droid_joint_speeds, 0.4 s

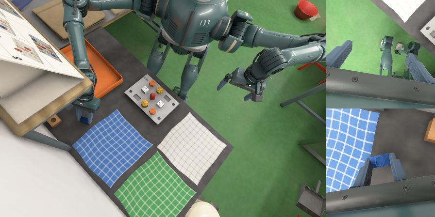R joints 103 44 -115 83 -98 51 41, 636 -275 47, 50 3 -86, 6 -100 0, 35. L joints 150 58 -123 114 -56 97 -131, 356 270 237, 0 0 -100, 0 -100 0, 110. Torso joints 255. Base. Camera 769 13 800, -39 2 -92, -33 93 16

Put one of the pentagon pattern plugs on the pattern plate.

[0.17, -0.07, 0.03, 0.30, -0.13, 0.26, 0.49, 1.00, 0.00, 0.00, 0.00, 0.00, 0.00, 0.00, 0.00, 0.00, 0.000, 0.000, 0.000, 0.000]
